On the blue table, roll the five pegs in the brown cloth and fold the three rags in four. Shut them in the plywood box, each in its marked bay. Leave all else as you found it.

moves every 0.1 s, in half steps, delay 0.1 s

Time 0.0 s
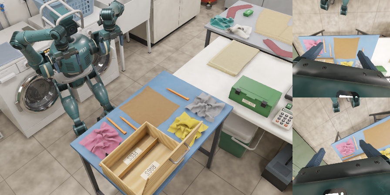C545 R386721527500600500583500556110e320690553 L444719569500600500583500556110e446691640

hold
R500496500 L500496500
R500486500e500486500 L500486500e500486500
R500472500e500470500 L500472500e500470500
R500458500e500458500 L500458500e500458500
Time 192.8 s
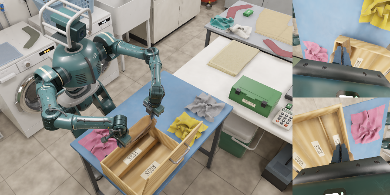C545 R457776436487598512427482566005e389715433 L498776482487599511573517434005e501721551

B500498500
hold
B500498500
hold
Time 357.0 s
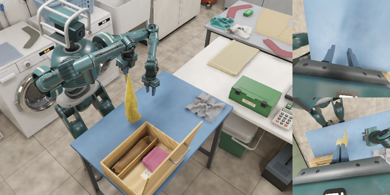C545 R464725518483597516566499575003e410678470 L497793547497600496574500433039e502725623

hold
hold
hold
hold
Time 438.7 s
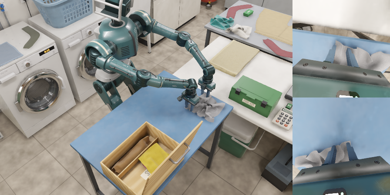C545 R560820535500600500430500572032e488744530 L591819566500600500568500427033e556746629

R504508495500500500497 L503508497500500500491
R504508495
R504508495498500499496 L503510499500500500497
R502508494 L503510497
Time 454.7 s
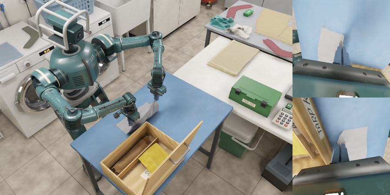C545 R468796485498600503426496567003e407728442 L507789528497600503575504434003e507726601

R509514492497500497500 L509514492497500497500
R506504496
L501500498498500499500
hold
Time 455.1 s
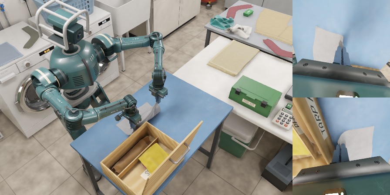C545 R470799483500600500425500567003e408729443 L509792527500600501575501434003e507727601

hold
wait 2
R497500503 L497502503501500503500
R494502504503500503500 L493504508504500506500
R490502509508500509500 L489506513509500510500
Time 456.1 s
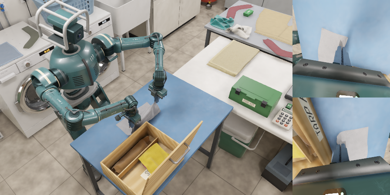C545 R467799485493600507426490566003e408731443 L506793530491599508574512434003e508727599

R482510517513500513500 L478516520514500515500
R482512517512500515500 L478518520514500515500
R483512518512500515500 L478520520514500515500
R482512515513500513500 L479520518514500515500
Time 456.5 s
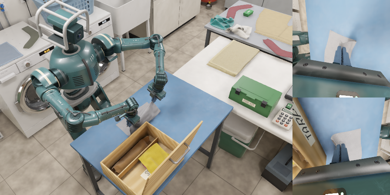C545 R463801489483597515428477565003e408734444 L501797534480596518572527436003e508729598

R483514513511500512500 L481520519512500515500
R482516515511500512500 L481520519513500513500
R483516518511500512500 L482522517513500513500
R482516515511500510500 L482524517513500513500
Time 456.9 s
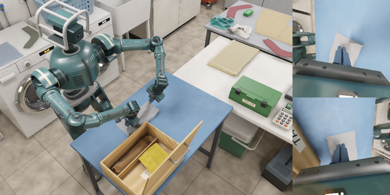C545 R460804492474594523430466563003e409739445 L497801538470592527568540439003e508732596

R485516514509500510500 L482522515511500512500
R485518514508500509500e501510504 L484524516509500510500
R485518514506500506500 L487524514508500509500
R487520513505500504500 L488526511506500506500
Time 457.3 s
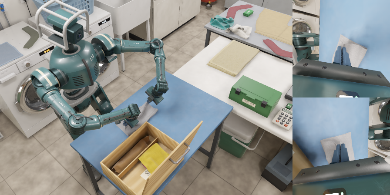C545 R456807495467590529433456560003e409742446 L493806541463586534564551442003e508735594

R490522509 L492528506
R494524504498500499500 L495528502499500497500e500502500
R497524501495500496500 L499528502494500494500
R499522502492500493500 L500524500489500490500
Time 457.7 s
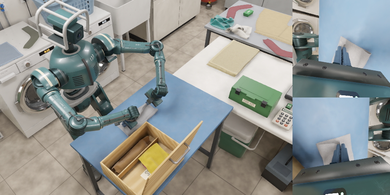C545 R454812497466589531434454559003e408745446 L491812543460584536563553444003e508737593

R500520500491500490500 L500520500486500487500
R500514500489500488500 L500514500484500484500
R501510498488500485500 L500510500485500482500
R500506500486500485500 L500508500485500482500
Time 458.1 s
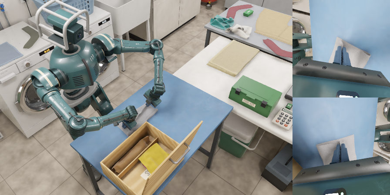C545 R454816497472593525431462562003e408745446 L491816543468591528567542439003e507737597

R498506499487500487500 L500506500485500482500
R500504500487500487500 L502504501484500484500
R500504500488500485500 L500504500484500484500
R500504500486500485500 L500504500484500484500
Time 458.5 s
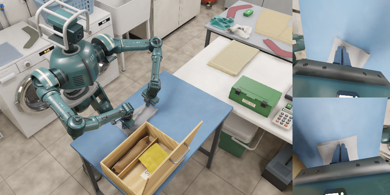C545 R454817497482597516428476565003e407743444 L491817543480596518572526435003e506737603

R500504500487500487500e503486499 L500504500486500485500
R500502500491500490500 L500502500489500488500
R500502500494500494500 L500502500494500492500
L500500500497500497500
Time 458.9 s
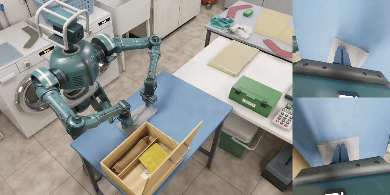C545 R454818497491599508426488566003e407741444 L491818543491599508574512433003e505736608

L500500500
hold
hold
R497500501500500500505 L499500502500500500505
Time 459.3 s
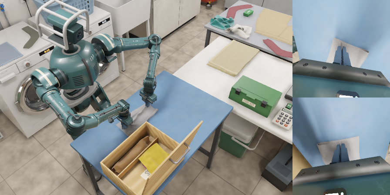C545 R454818497493599507426490566003e407741444 L491818543492599507574510433003e505736609

R497500503499500497510 L499500502499500497510
R495502502497500497500 L497502503497500497500
R495500502497500497507 L497502503497500497507
R494500504497500497500 L497500503497498497500
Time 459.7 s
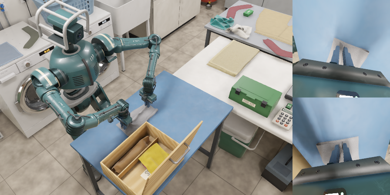C545 R454818498494600506426492566013e407741443 L491818543494600506574509433013e504736609

R494500504497500497508 L497500503497498497507
R494502504497500497500 L496500505497500497500
R496500505497500497507 L496502505497500497507
R496500505497500497500 L495502502498500495500
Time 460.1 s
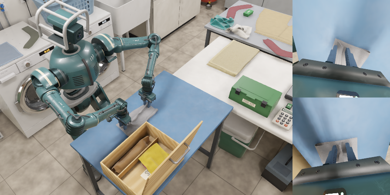C545 R452818498496600503425495566028e407740443 L490818544496600504574506434026e504736611

R496500505497500497507 L497500503498500495507
R494500504497500497500 L497500503497500497500
R494500504497500497505 L496500505497500497505
R494498504 L494498504
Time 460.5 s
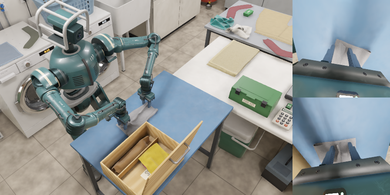C545 R452818499499600501425498567042e407740443 L489818545499600501575502433040e503736613

R494494504 L497494503
R494488504 L497488503498500499500
R494484504500500500503 L497484503498500499503
R494480504498502499500 L497480503
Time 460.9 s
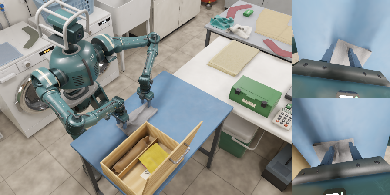C545 R450817500500600500425499567047e407739443 L488817546500600500575500433045e503736614

R494478504500506500500 L497478501502504501500
R494472504500512500500 L500472500502508501500
R494468504500516500500 L501468498500510500500
R496470505500516500500e499480496 L500470500500510500500
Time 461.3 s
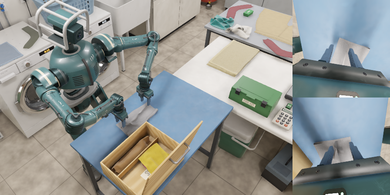C545 R449812501500600500428500570050e407737443 L488812546500600500573500431048e502734616

R497474503500514500500 L500476500500508500500
L503484499
R500496500 L501494498500502500500
R500500500 L500500500
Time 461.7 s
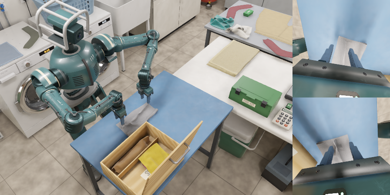C545 R448807502500600500435500576050e407734442 L488807546500600500569500428048e502733617

hold
hold
hold
R510504497500496500495 L500506487500496500497e508494484
R522508493500492500489 L498512474500494500500e513500468
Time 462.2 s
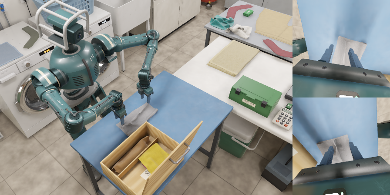C545 R448807502500600500435500576050e407734442 L488807546500600500569500427048e502733617

R529512491500488500500 L498516463500492500492
R531514489500486500493 L496518461500490500489
R529516491500486500500 L498520461498490499500
R523518493500488500500 L500520468498494499500
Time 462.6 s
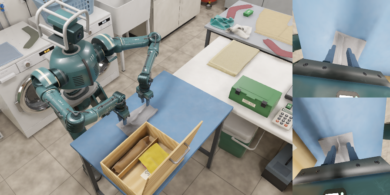C545 R454809500500600500430500571034e408735444 L488810539500600500573500431034e505734609

R514522496 L499520483
R505524498501498498500 L500520494500498500500
R500524500 L500520500
R500524500 L500520500
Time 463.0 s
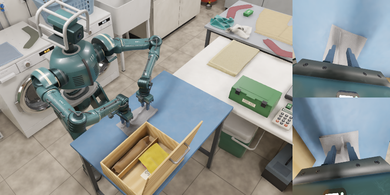C545 R457814499500600500426500567034e409737445 L488814535500600500575500434034e506736604

R502522501 L500518500
R500518500 L500514500
R500512500 L500508500
R500504500
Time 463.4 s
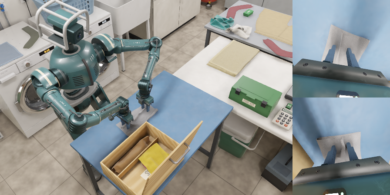C545 R457818499500600500426500567034e409740446 L488818535500600500575500434034e506738603

hold
hold
R497500503 L497500503
R494500506 L494500506
R490500509 L490500509
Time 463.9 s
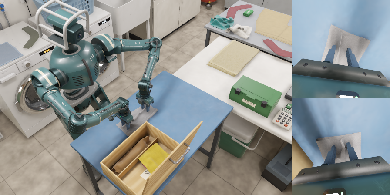C545 R457819499500600500426500567034e409741446 L488819535500600500575500434034e506738603

R489500509 L490500509
R489500509 L490500509
R488500511 L490500511
R488500511 L490500511
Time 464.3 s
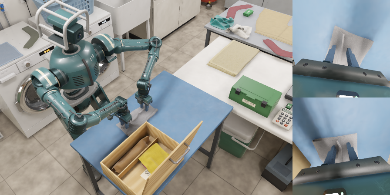C545 R455819501500600500426500567034e409741446 L486819537500600500575500434034e506738605

R488500511e505494504 L490502511
R490500509 L489502509
R490498511499498502500 L489500509
R488500511 L490500509
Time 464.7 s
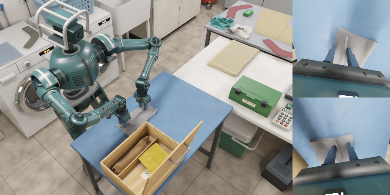C545 R452819503500600500426500567034e409740446 L483819539500600500575500434034e505738606

R489500509 L490500509500502500500
R489500507 L490500509
R491500508 L493500508
L496500505
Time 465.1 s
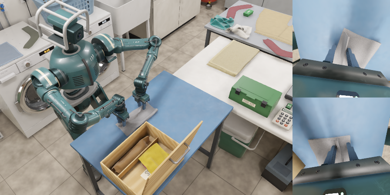C545 R450818505500600500425500566034e410740446 L481819541500600500574500433034e505738608

hold
hold
hold
R497500503 L497500503501500503500
R494500506502500501500 L492500504
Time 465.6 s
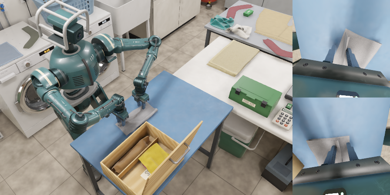C545 R449819506499600500425500566034e410740446 L481819542500600500574500433034e505738608

R491500508 L491500508501500503500
R490500509501500503500 L489500509503500503500
R490502509501500503500 L488500511
R490502511503500503500 L489500509503500503500
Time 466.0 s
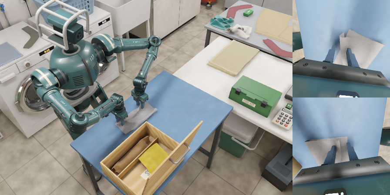C545 R447819508498600501425498566034e410741446 L479819543498600502574503433034e504738609

R489500509 L488500511
R489500509504500501500 L489500509501498503500
R491500508 L490502509501498503500
R493500508501500503500 L492500506
